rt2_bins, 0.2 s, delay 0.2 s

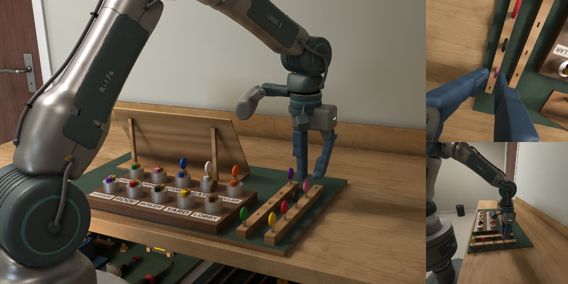R 605 -11 81, 0 0 -100, -34 94 0, 18. Camera -228 -723 498, 61 74 -30, 76 -65 -5

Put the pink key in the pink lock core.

0 129 127 120 128 129 128 204
